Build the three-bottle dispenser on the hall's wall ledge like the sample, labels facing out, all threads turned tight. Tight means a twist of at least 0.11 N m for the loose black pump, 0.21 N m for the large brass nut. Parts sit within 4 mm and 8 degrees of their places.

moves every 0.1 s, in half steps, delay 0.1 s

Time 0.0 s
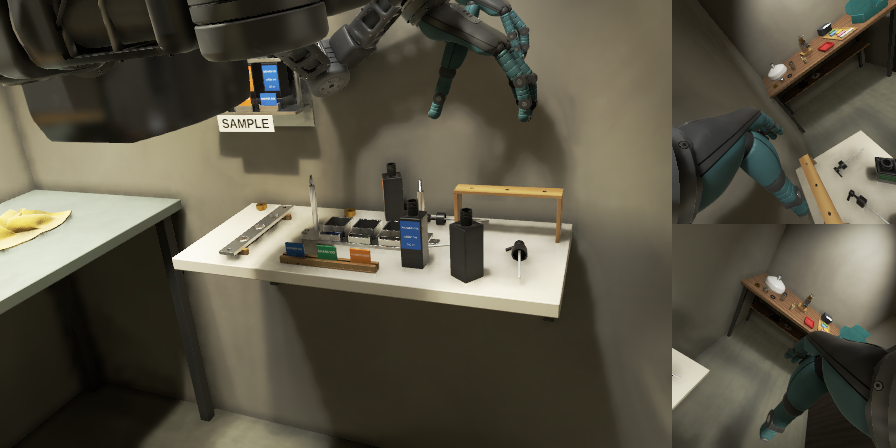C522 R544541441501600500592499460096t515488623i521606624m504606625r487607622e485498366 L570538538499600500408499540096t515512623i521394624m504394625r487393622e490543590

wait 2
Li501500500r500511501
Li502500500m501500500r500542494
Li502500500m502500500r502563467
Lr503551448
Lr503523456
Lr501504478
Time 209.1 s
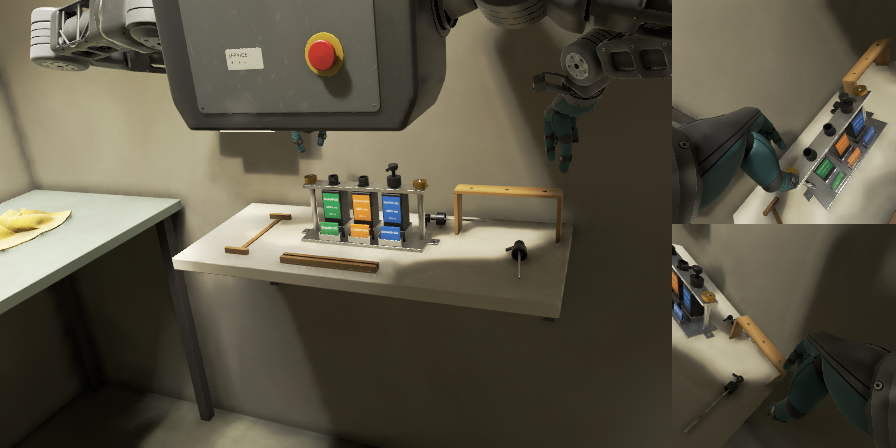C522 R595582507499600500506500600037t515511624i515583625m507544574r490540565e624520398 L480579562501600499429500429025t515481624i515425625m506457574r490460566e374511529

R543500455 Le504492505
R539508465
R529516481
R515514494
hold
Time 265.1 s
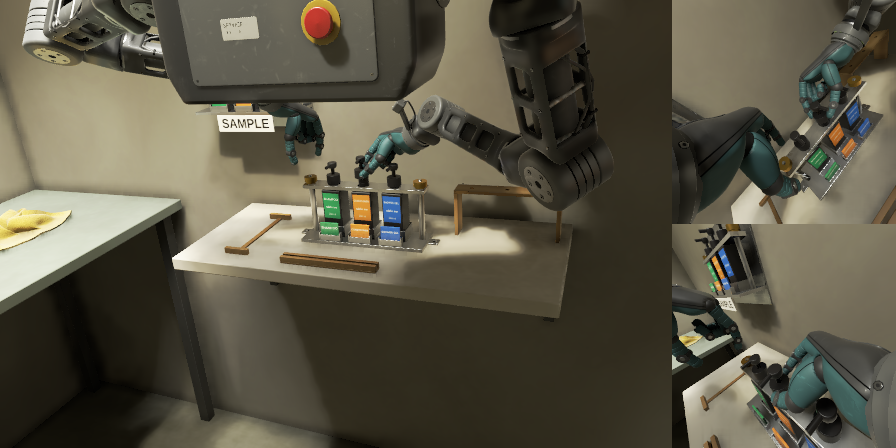C522 R507594559427569497493497600014t516526624i516566625m507545563r490543556e576567450 L477584559500600500431500428037t515489624i515417625m506457574r490460566e373507528

R500500500
hold
hold
hold
hold
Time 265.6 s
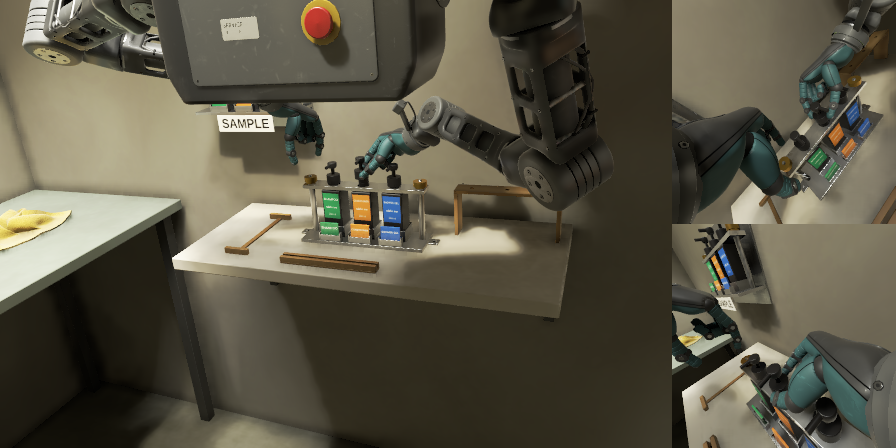C522 R507594559427569497493497600014t517526624i516565625m507545563r490543556e576568451 L477584559500600500431500428037t515489624i515417625m506457574r490460566e373507528

hold
Rt500517495i501484494
Rt500508498i500492498
Rt500499500i501500500
Rt500498500i501502500
Rt501496500i501504500
Rt500494500i500508500m500499503r500499503
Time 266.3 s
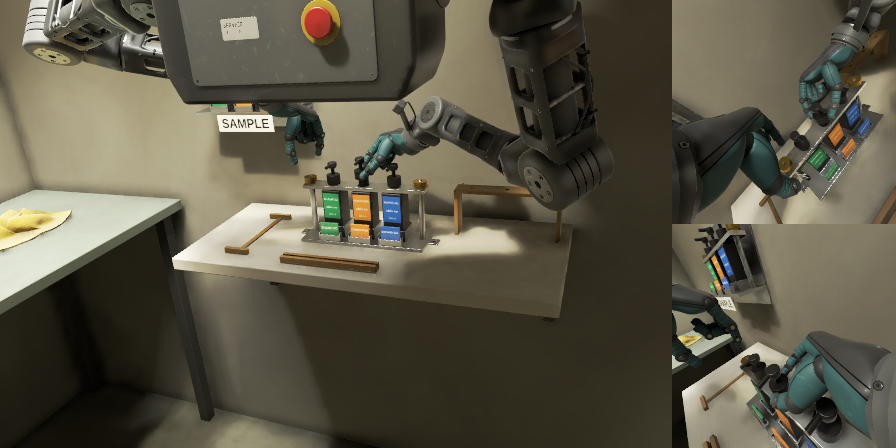C522 R507594559427569497493497600018t516523624i516567625m507545563r490543556e576567451 L477584559500600500431500428037t515489624i515417625m506457574r490460566e373507528

Rt499495500i499507500m500499506r500498506
Rt499498500i499504500r500498508
Rt499500500m499500506
Rm499500506r500500504
hold
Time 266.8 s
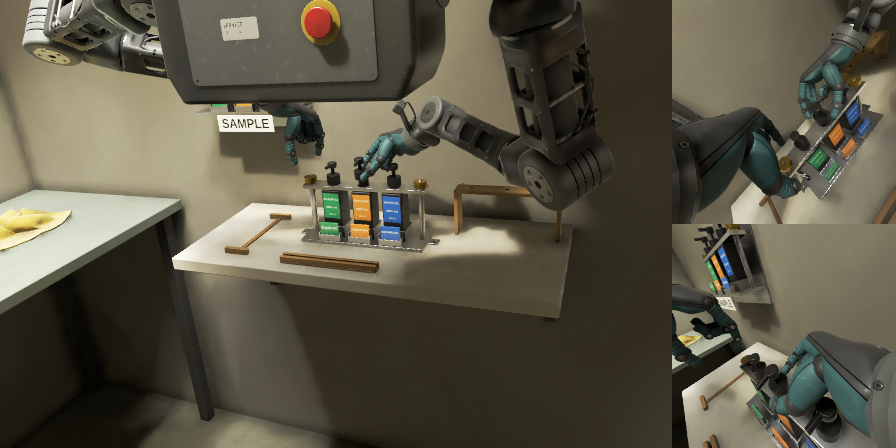C522 R507594559427569497493497600025t516519624i515575625m506544570r490540564e576568451 L477584559500600500431500428037t515489624i515417625m506457574r490460566e373507528

Rm500500503r500500502
hold
hold
R508490499499500498500
R519476498t500499500i500501500
R527468497500500491500t500492500i500508500
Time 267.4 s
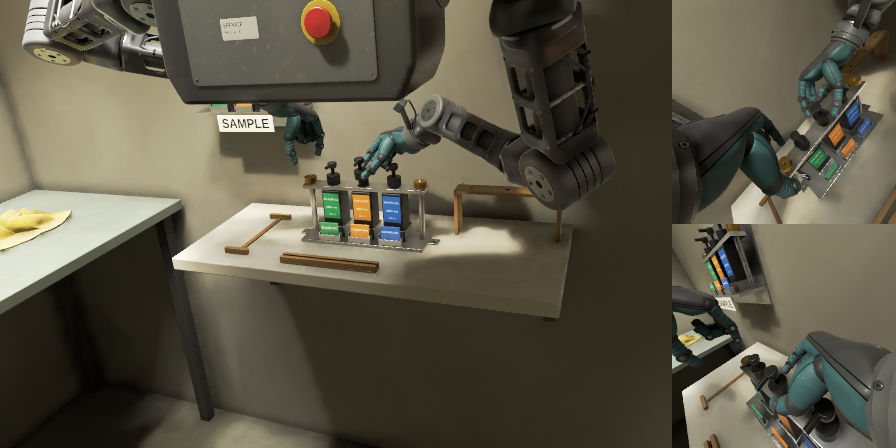C522 R508593558428569497493497600025t515519624i515575625m506543574r490540566e576567451 L477584559500600500431500428037t515489624i515417625m506457574r490460566e373507528

R528470490499502478500
R526474484498504470500
R521478484499506468500
R515482485500506465500
R508484483499506463500
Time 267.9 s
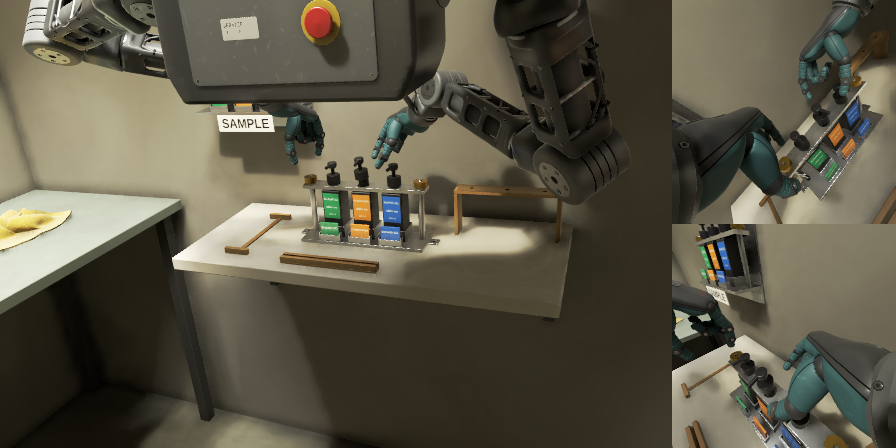C522 R515586555445584499496499600037t515511624i515582625m506543574r490540566e581566450 L477584559500600500431500428037t515489624i515417625m506457574r490460566e373507528

R498484486497506464500
R485484487498506466500
R474484490498506466500
R465484489497504464500
R459484492498504466500
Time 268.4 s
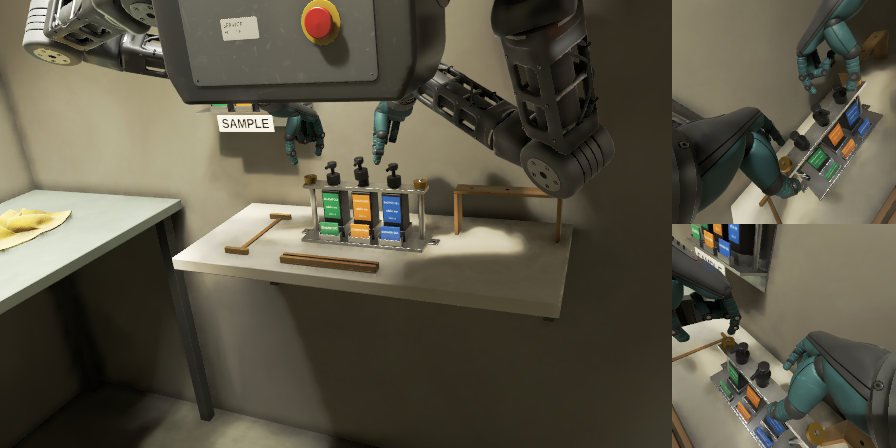C522 R513582552475597500502501600037t515511624i515582625m506543574r490540566e578565456 L477584559500600500431500428037t515489624i515417625m506457574r490460566e373507528

R459486492499506468500
R464490494499504472500
R474494496500502480500
R486496498500502489500
hold
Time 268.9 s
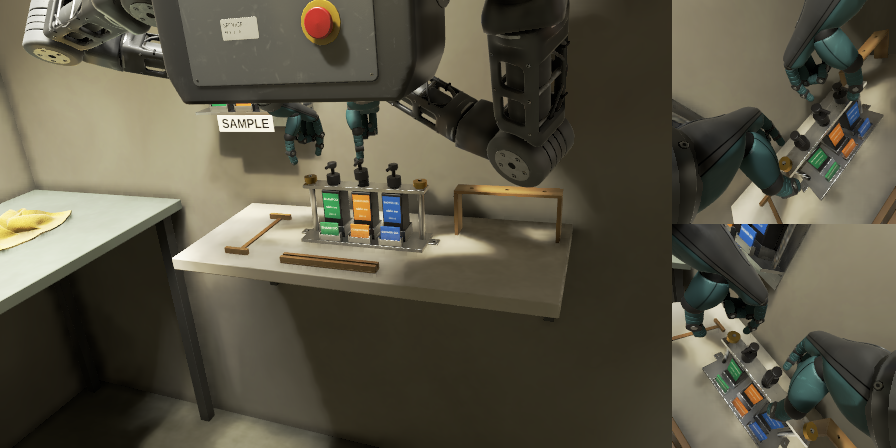C522 R505580550500600500506500600037t515511624i515582625m506543574r490540566e569563467 L477584559500600500431500428037t515489624i515417625m506457574r490460566e373507528

hold
hold
hold
L483498501
R497500499 L462496503
R483502492 L437494506
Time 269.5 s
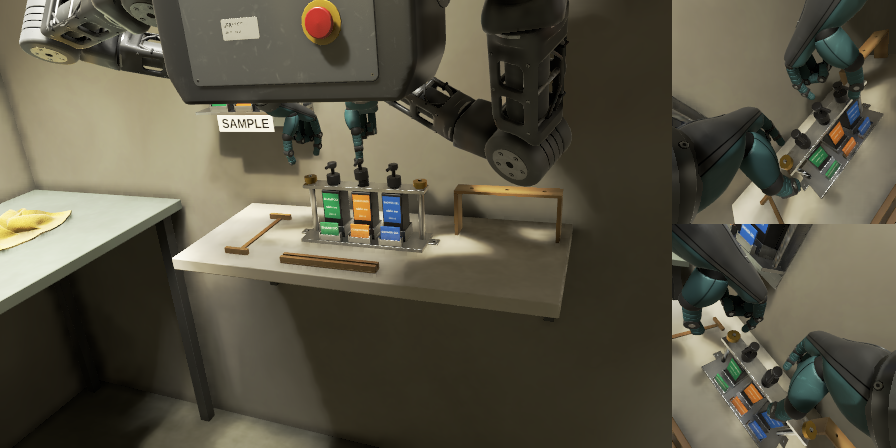C522 R505580550500600499507501600037t515511624i515582625m506543574r490540566e568563468 L474584559500600500431500428037t515489624i515417625m506457574r490460566e372506527

R470504487 L421492509
R468514486 L414492507
R473522488 L420494507
R483530492 L443504505
R491534495 L467514504
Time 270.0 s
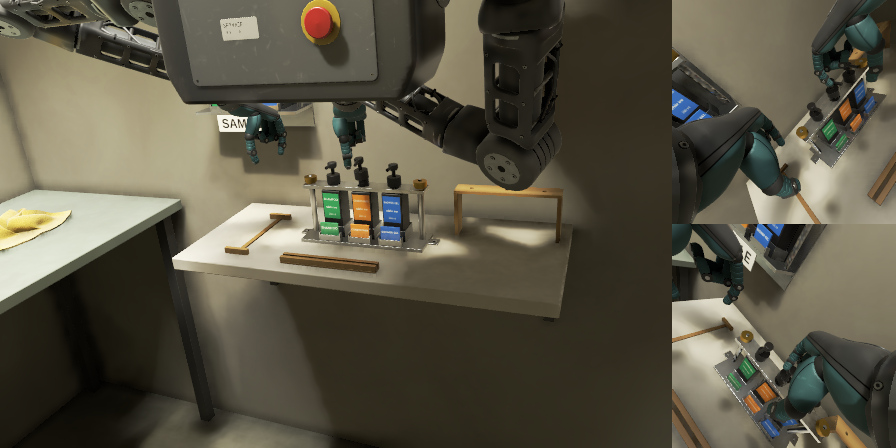C522 R498583547500600499507501600037t515511624i515582625m506543574r490540566e564564467 L454582561500600501431500428037t515489624i515417625m506457574r490460566e363492513

R499538498 L488512503
R500538500e509502492
R500534500 L500500500
R500528500
R499518498
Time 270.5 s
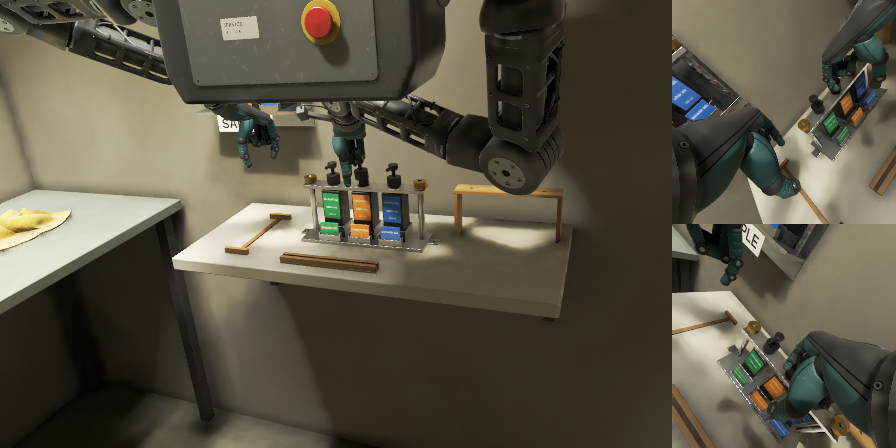C522 R498592547500600499507501600037t515511624i515582625m506543574r490540566e565565464 L451584561500600500431500428037t515489624i515417625m506457574r490460566e362491511

hold
hold
hold
R504502500
R507502501
R508502503m500500501
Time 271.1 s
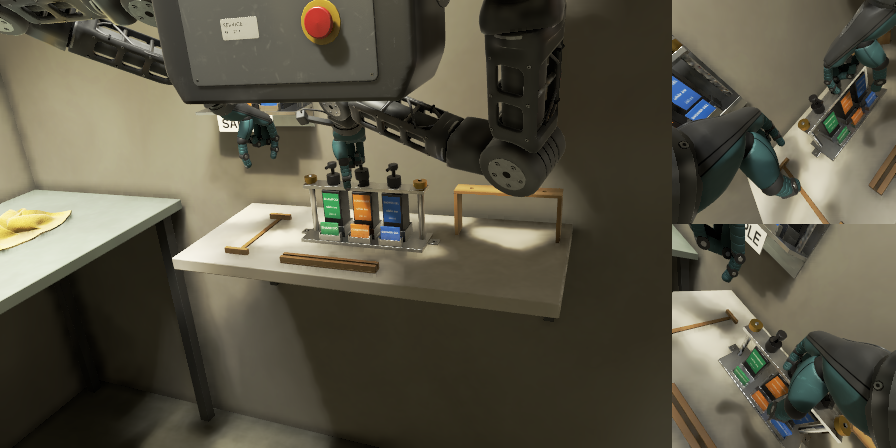C522 R498594547500600500507500600037t515511624i515582625m506543574r490540566e565565464 L451584561500600500431500428037t515489624i515417625m506457574r490460566e362491511

R509504505r500499500
R508504503
R508504503
R499502498500500500500
hold
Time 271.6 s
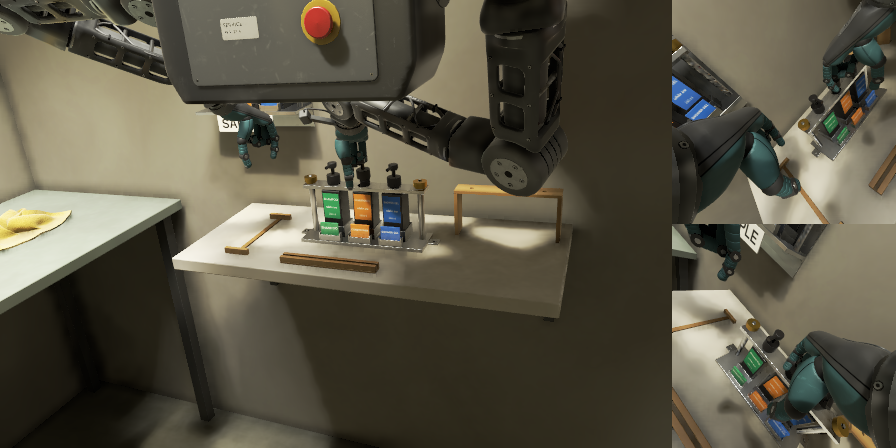C522 R499594547500600500506500600037t515511624i515582625m506543574r490540566e566565464 L451584561500600500431500428037t515489624i515417625m506457574r490460566e362491511

Rm500501501
Rr500501500
hold
hold
R497484497
R497464497m501501500
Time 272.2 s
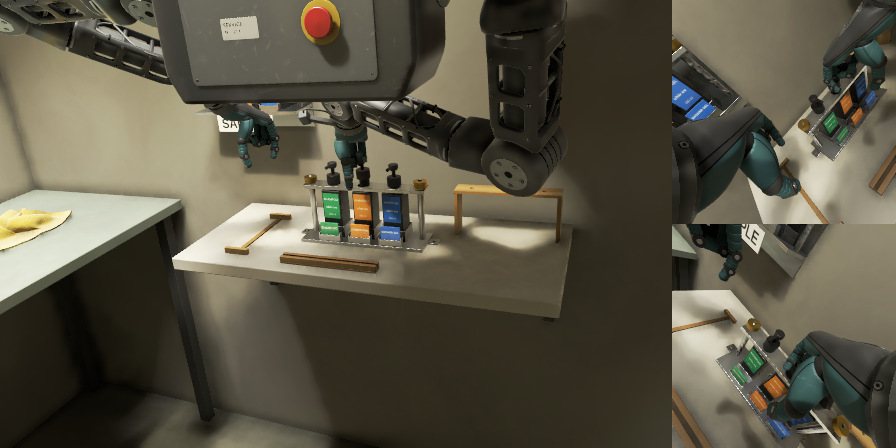C522 R499594547501600500507500600037t515511624i515582625m506544575r490540566e565565464 L451584561500600500431500428037t515489624i515417625m506457574r490460566e362491511

R510448507
R527444517498500501500m500500499
R535452520
R529468516
R517486508
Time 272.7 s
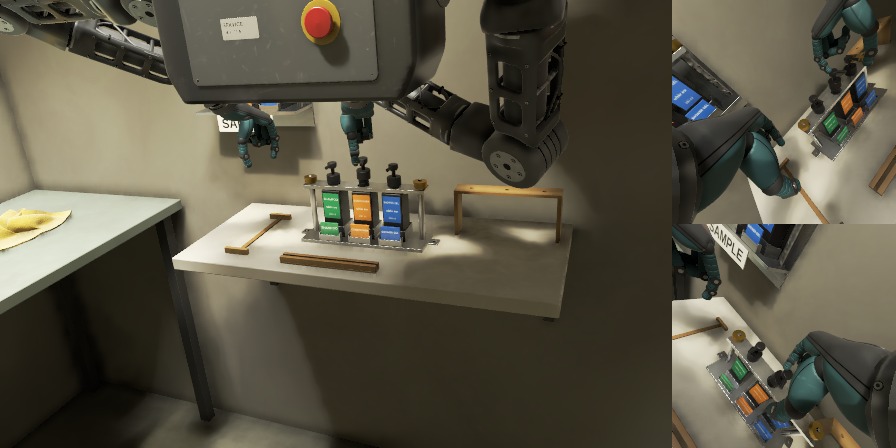C522 R503581550500600499506501600037t515511624i515582625m506544574r490541566e567563467 L451584561500600500431500428037t515489624i515417625m506457574r490460566e362491511

hold
hold
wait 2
R499500498500506500500
R498500496500514500500
R498500495500524500500
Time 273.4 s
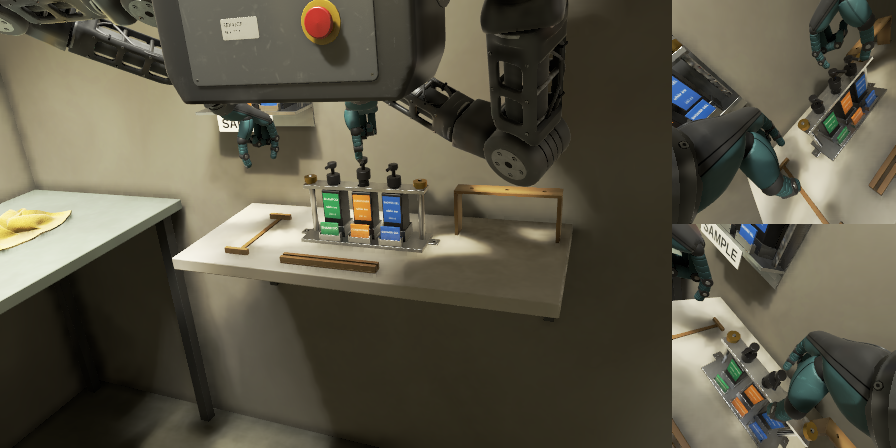C522 R505580550500600499508501600037t515511624i515582625m506544574r490541566e567563468 L451584561500600500431500428037t515489624i515417625m506457574r490460566e362491511

R497500493500530500500
R494498492500534500500
R496498491500536500500e472500506
R496498491502536499500e480494515
R497500493501536497500e487490521
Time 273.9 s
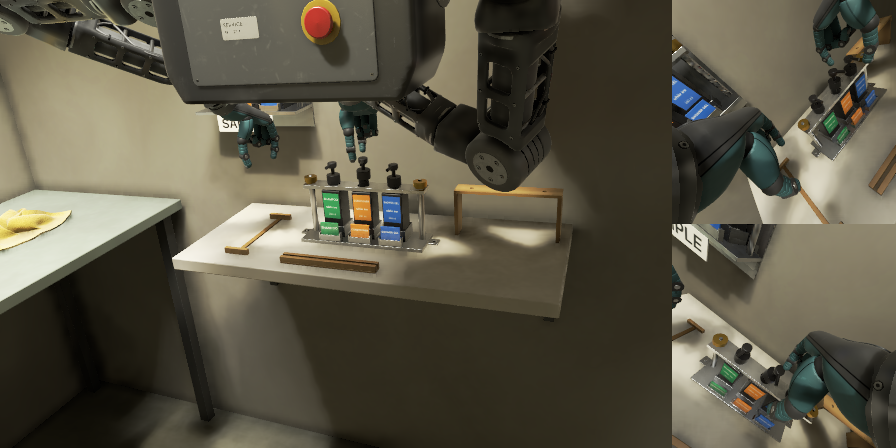C522 R504580548499600499535501594037t515511624i515582625m506544574r490541566e560564468 L451584561500600500431500428037t515489624i515417625m506457574r490460566e362490511

R497500493499536498500e487488525
R497502493500534500500e489486525
R497510493500530500500e495488519
R498522495500524500500e501490517
R498532496500514500500e508492514
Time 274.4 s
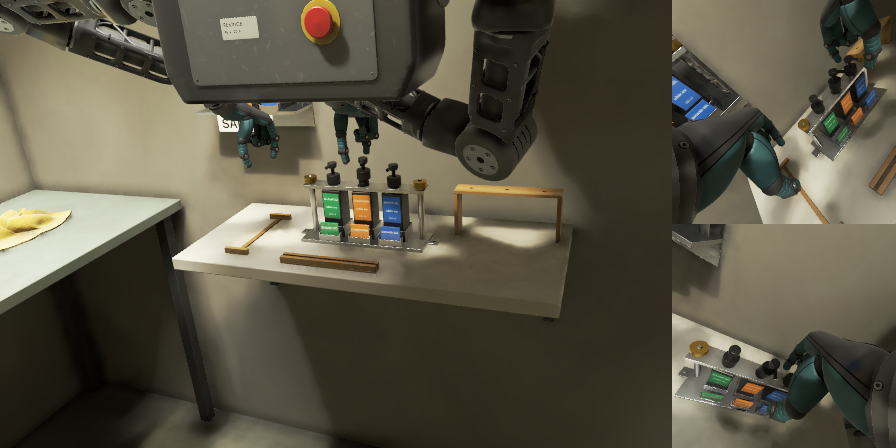C522 R503581546499600500563500578037t515511624i515582625m506544574r490541566e557561473 L451584561500600500431500428037t515489624i515417625m506457574r490460566e362490511

R499536498500508500500e514492511
R501538497e517490510
R500538500e517490510
R500536500e510496502
R500530500e503502497
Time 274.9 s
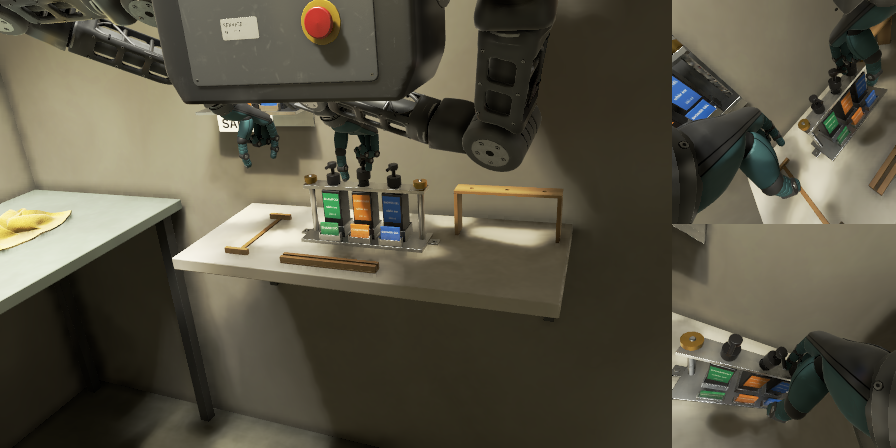C522 R503590545500600500569500572037t515511624i515582625m506544574r490541566e561559476 L451584561500600500431500428037t515489624i515417625m506457574r490460566e362491511

R499520498
hold
hold
hold
R499500503
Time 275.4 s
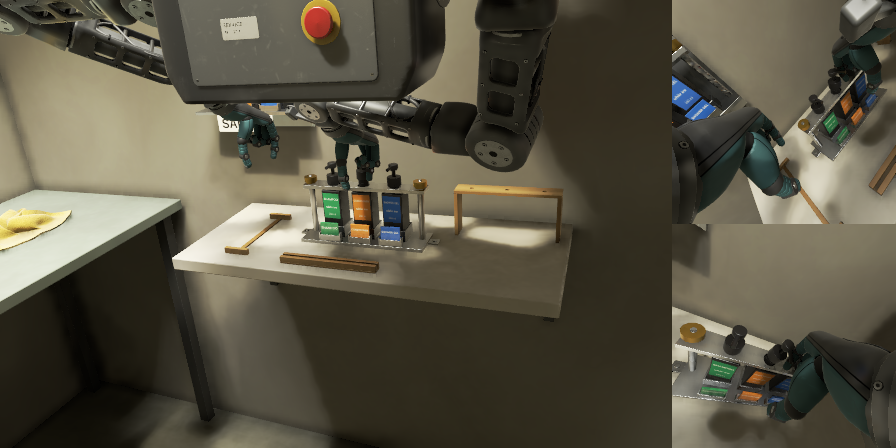C522 R503594545499600500569500573037t515511624i515582625m506544574r490541566e561559476 L451584561500600500431500428037t515489624i515417625m506457574r490460566e362491511

R498500505500502500500e500492511
R497498508e502486519
R497498508e504486518
R496500506e503488516
R498500505e504490514
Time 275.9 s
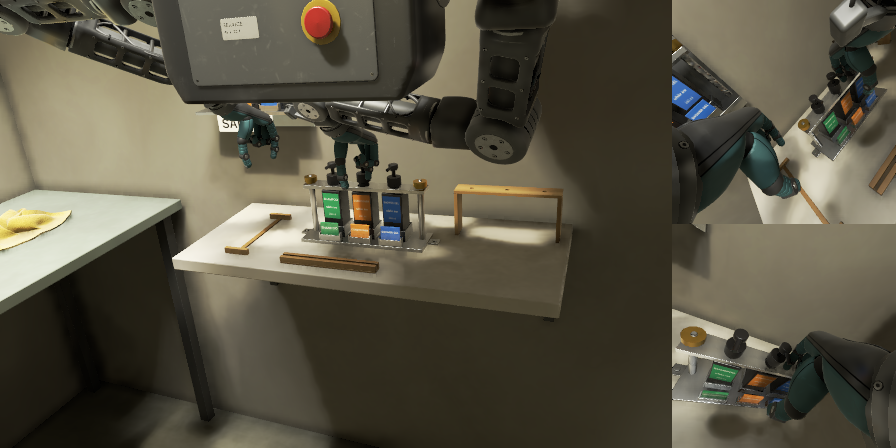C522 R502594547500600500570500572037t515511624i515582625m506544574r490541566e562557479 L451584561500600500431500428037t515489624i515417625m506457574r490460566e362491511

R498500505e504488514
Re504488514
R497500503
Re504488514
R497498503
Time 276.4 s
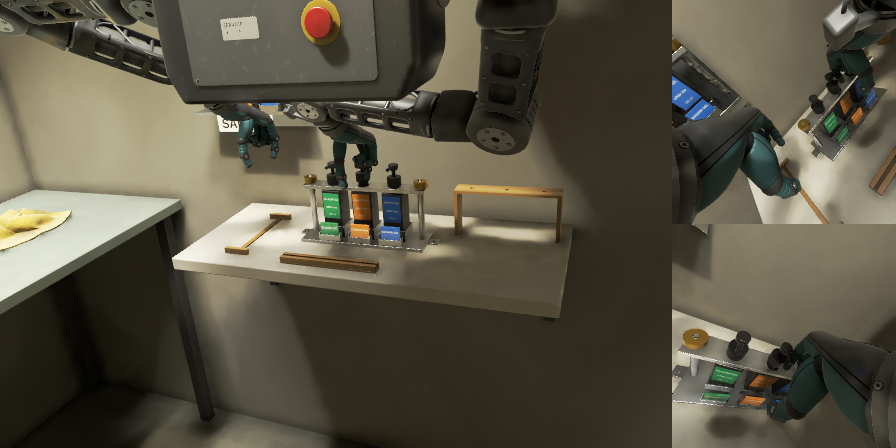C522 R501594548500600500569500572037t515511624i515582625m506544574r490541566e563554482 L451584561500600500431500428037t515489624i515417625m506457574r490460566e362491511

R500498504e506486513
R499500503e505488511
hold
Ri500501500
hold
hold
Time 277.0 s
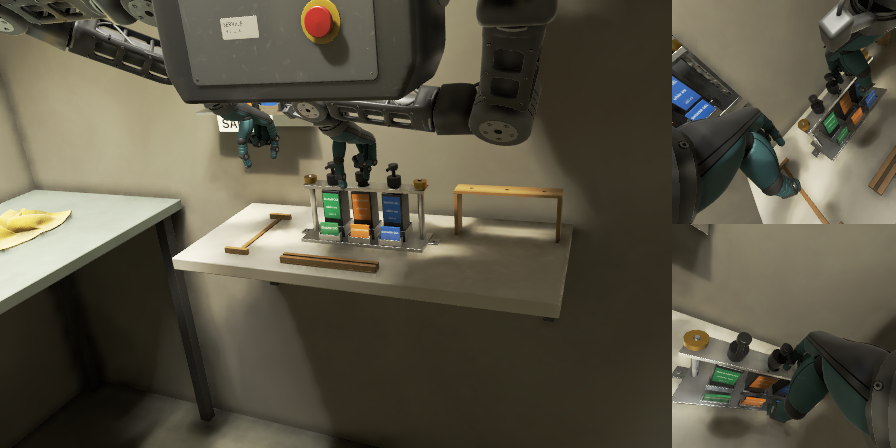C522 R501594548500600500570500572037t515511624i515582625m506544574r490541566e564551485 L451584561500600500431500428037t515489624i515417625m506457574r490460566e362490511

R501482497
R502464495
R499448507e508470529
R491442519e504448549
R490448526e499446546
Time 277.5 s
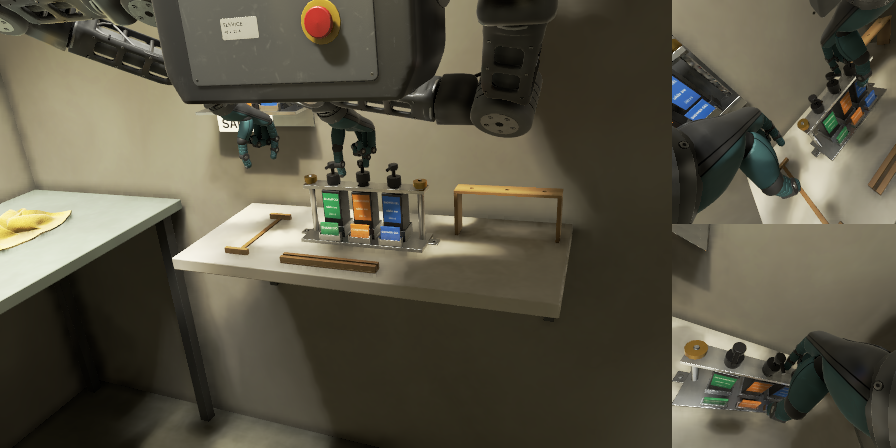C522 R501586549500600500569500572038t515511624i515583625m506544574r490541566e565549487 L451584561500600500431500428037t515489624i515417625m506457574r490460566e362491511

R490466522e496458535
R494484511e496476521
hold
hold
hold
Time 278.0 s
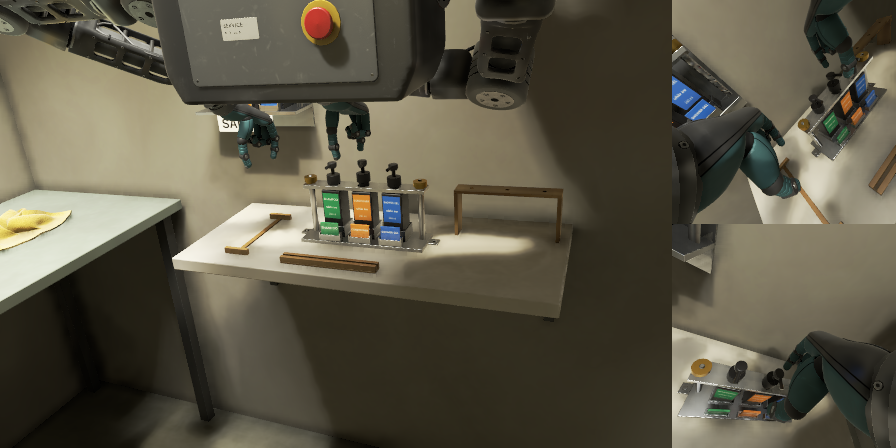C522 R499580553500600500569500572038t515511624i515583625m506544574r490541566e564540495 L451584561500600500431500428037t515489624i515417625m506457574r490460566e362491510

hold
R508508492e512492501
R514516483e525488502
R520526480e526498495
R518534481e521510489
R511534486
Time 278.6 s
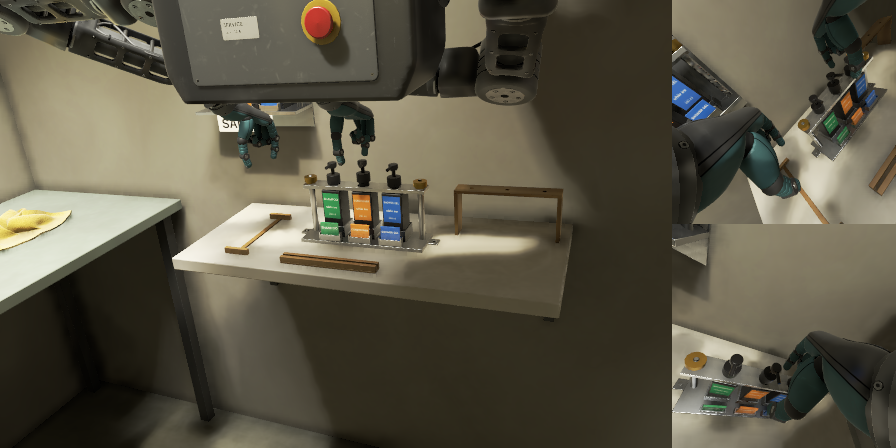C522 R502583550500600500569500572038t515511624i515583625m506544574r490541566e568539495 L451584561500600500431500428037t515489624i515417625m506457574r490460566e362491511

R504528494
R493516494
R483506490
R479500492
R478500494
